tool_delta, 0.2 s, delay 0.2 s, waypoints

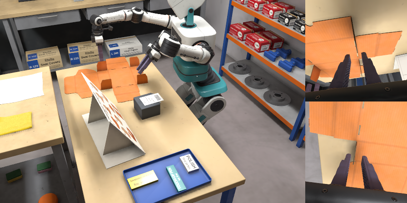R -353 891 1671, 0 100 -2, 26 -1 -97, 28. L -92 889 1504, -60 79 -15, 25 1 -97, 28. Base. Camera 1790, -1 60 80, 100 1 0

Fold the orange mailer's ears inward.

R500500501500500500500 L509501493498497500500 B500500500
